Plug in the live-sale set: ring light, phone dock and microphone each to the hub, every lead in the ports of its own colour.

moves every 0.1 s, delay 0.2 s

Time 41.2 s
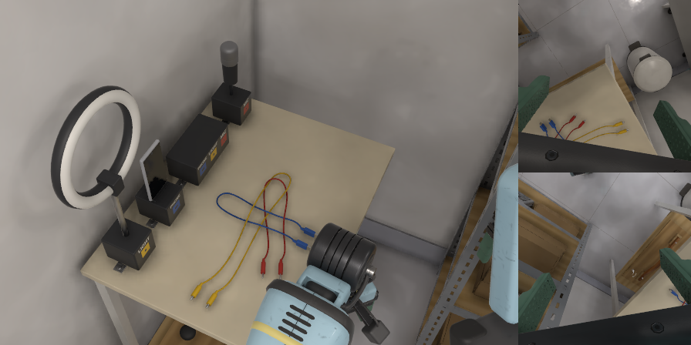C551 R605711384500600499407500463110e660689426 L524716350500600500407500463110e490680283

hold
B501500501
B502500505
B503500509
B505499512
B506499514
B506499515
B505500513
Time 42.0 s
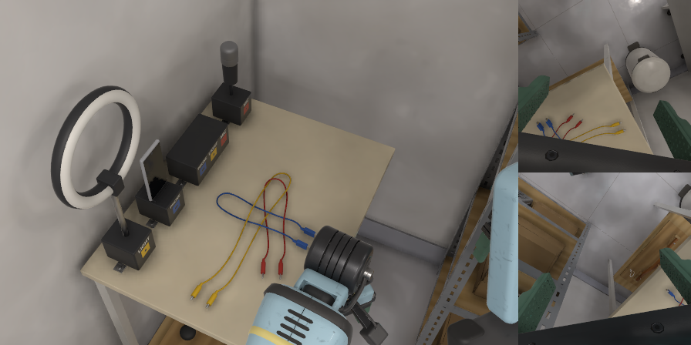C551 R603711385500600499408500461110e657689428 L523716349500600501408500461110e491680281

B504500511
B503500507
hold
hold
hold
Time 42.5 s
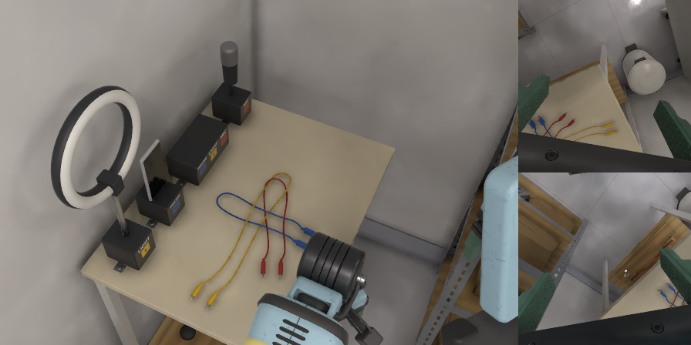C551 R599711386500600499410500457110e651689432 L521716347500600501410500457110e491680277

hold
hold
hold
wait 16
B498504501
B494511503
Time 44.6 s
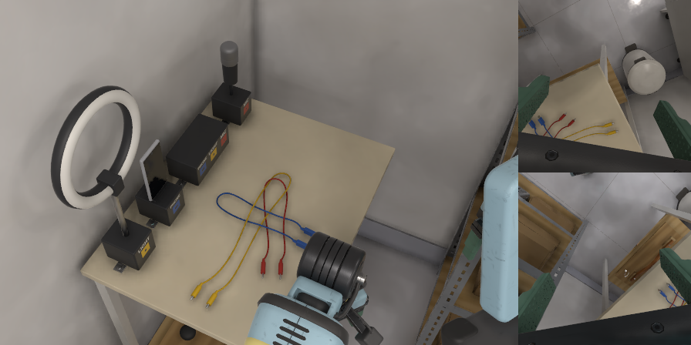C551 R599711386500600499410500457110e651689432 L521716347500600501410500457110e491680278

B490518504
B486524506
B484529507
B482532507
B482533507
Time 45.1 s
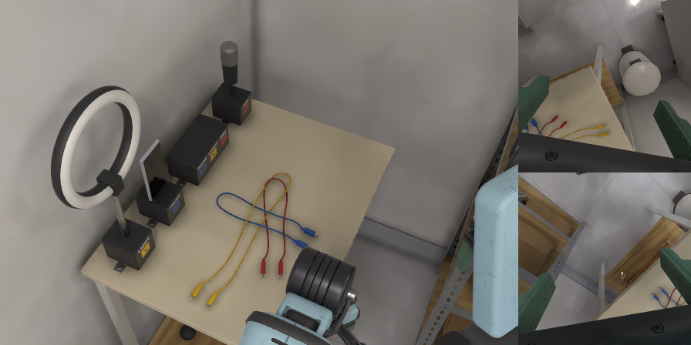C551 R594711380500600499410499456110e646689425 L516716339500600500410500456110e487680269

B482533508
B483531508
B485527507
B487522505
B491516504
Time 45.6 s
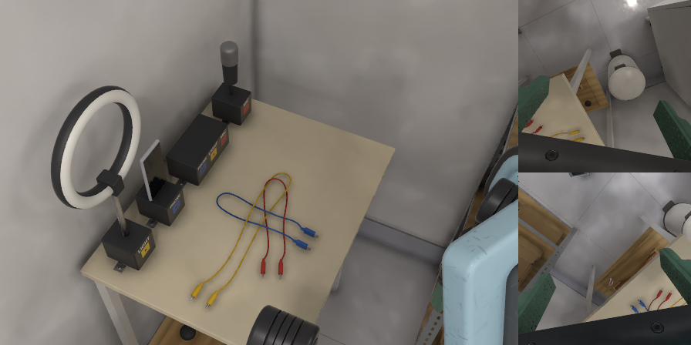C551 R580711362500600499411500454110e631689409 L503716319500600501412501453110e477680249

B495509502
B499502502
B503497508
B508493518
B513490529
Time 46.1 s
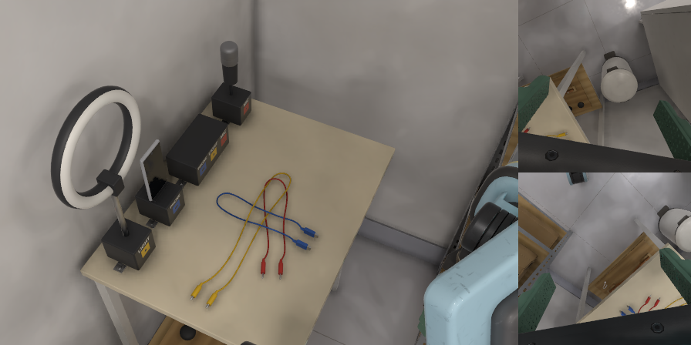C551 R574711354500600500412500452110e624689402 L498716310500600501412501452110e473680240

B517486539
B521483548
B524480556
B528478563
B531476569
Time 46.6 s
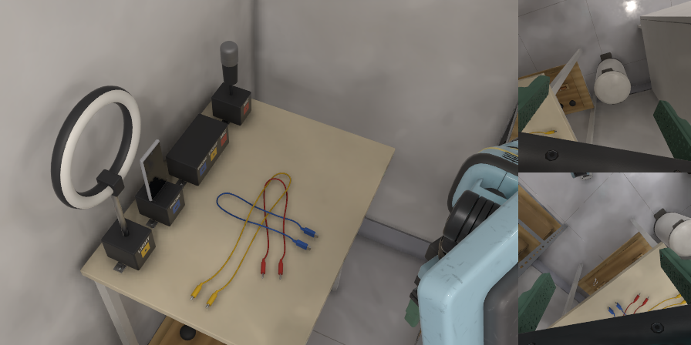C551 R568711360500600499418500442110e612689414 L498716307500600501419501442110e481680234

B533475574
B534474577
B535473579
B535473579
B535473578
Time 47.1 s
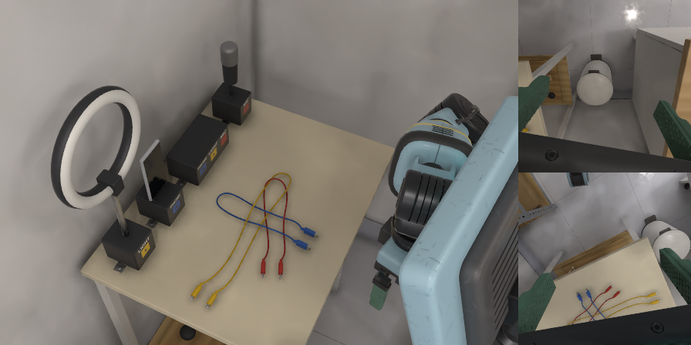C551 R552711369500600499436500423110e580689433 L498716300500600501437501423110e501680225

B534474576
B532475572
B530477567
B526479560
B523481553
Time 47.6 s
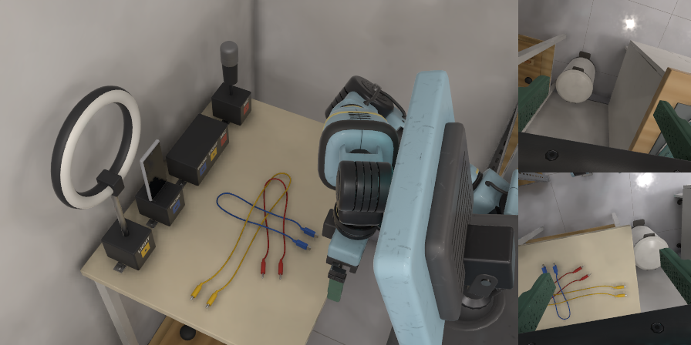C551 R532711374500600499462500408110e540689443 L500716293500600501462501408110e524680221

B519484544
B515488534
B510491524
B506495514
hold
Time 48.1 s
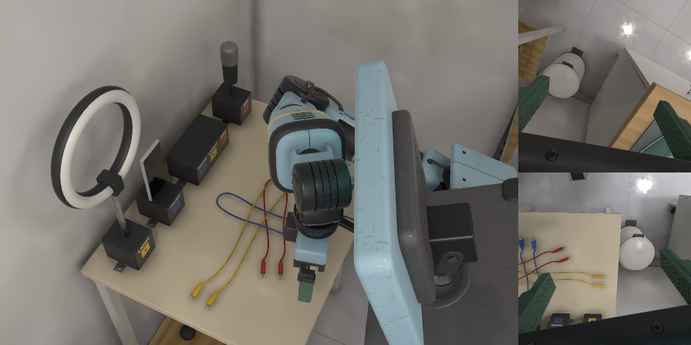C551 R518711375501600499480499402110e514689443 L502716288500600501480500402110e540680223

hold
R488516506499513496494e507499518 B500500500
R476532513498526492489e514498534
R469539519496531491500e516501537
R469538518494531491494e512512534
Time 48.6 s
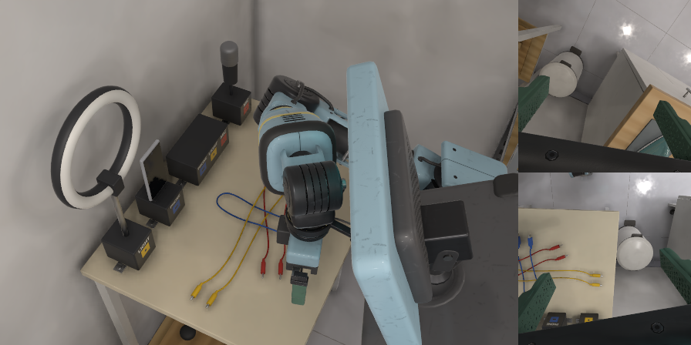C551 R515714374503600499475500403109e511689446 L503716287500600501482501402110e542680223

R470537516493530492500e508522530
R470537516493530493495
R470537517493530494500
R470538517492530494494
R470538517491530496500
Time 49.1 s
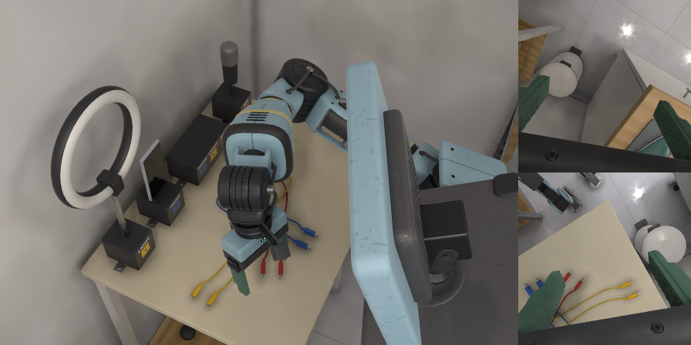C551 R498734384515598483426499433088e517697463 L503716287500600501482501402110e542680223

R470538517491530497494
R470537518490530498500
R469537518490530499495e518523521
R469537518490530500500e519521520
R470538518490530501495
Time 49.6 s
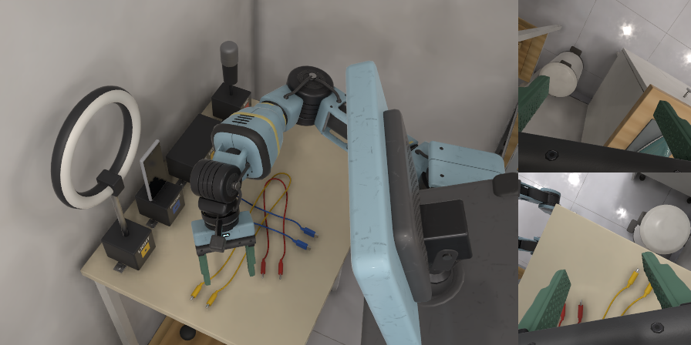C551 R482755394506592461401500484076e524713476 L503716287500600501482501402110e542680223

R471537518490529502500
R473531517491527503500
R481524513494520503500
R488515507496512502500
R494506502498506502500
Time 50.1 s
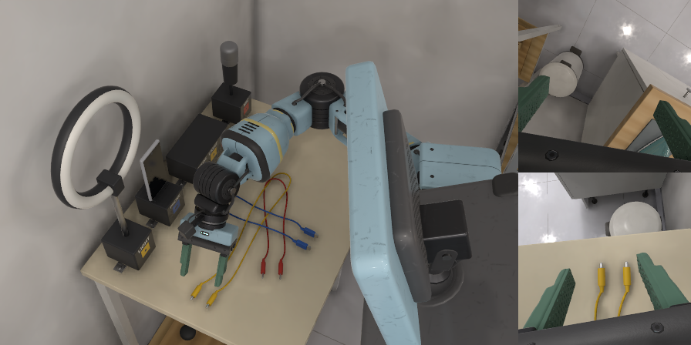C551 R465777405477583448409501541066e534726485 L503716287500600501482500402110e542680223

R498502501500502501497
R500500500500500500497
R500500500500500500500
hold
hold
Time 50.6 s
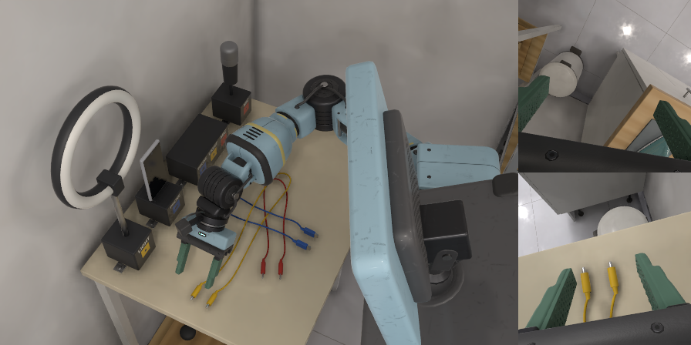C551 R463780406472581449413500548063e535727486 L503716287500600501482500402110e542680223

hold
hold
R499512501500500500463
R499524502
R500530502e499509498
R500527502500501500500e499507498
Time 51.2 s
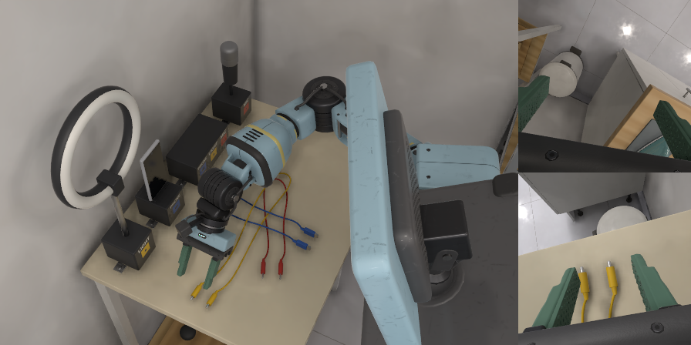C551 R463785407472581449413500549040e535730485 L503716287500600500482500402110e542680223

R499521501e500509498
R500516500
R500510500
R500506501
hold
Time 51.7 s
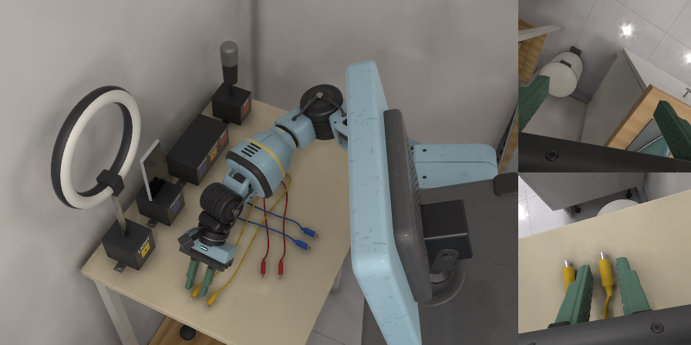C551 R463795407471581449413500549026e535733485 L503716287500600500482500402110e542680223

hold
hold
R500500500500500500474
hold
hold
hold
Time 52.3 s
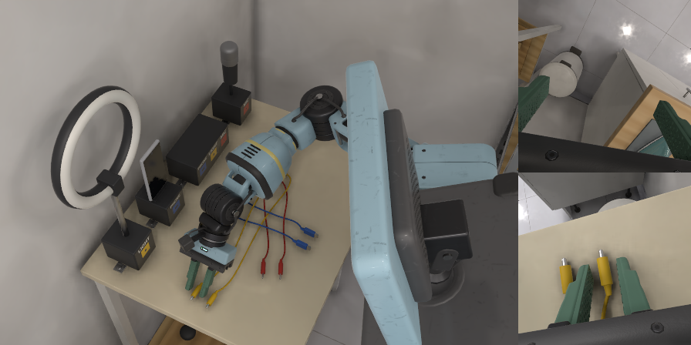C551 R463796407471581449413500549024e535734484 L503716287500600501482500402110e542680223

hold
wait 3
R500483500500503500500
R500466501500506500500
R500459504500509500500
R502462508500511500500
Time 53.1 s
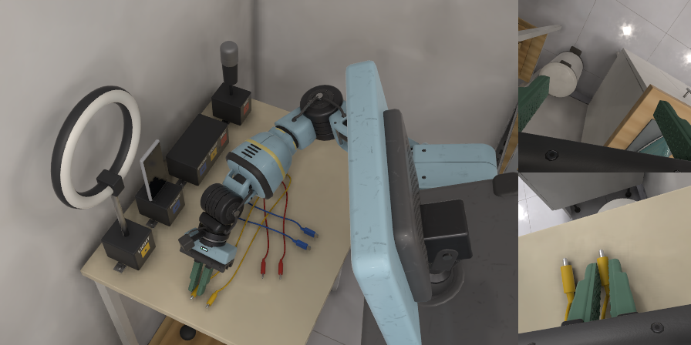C551 R463793407470581449414500551011e535733485 L503716287500600500482500402110e542680223

R505470523500515500500e518481514
R509480537500518500500
R511491546500520500500
R512498549500521500500
R512502550500521500500
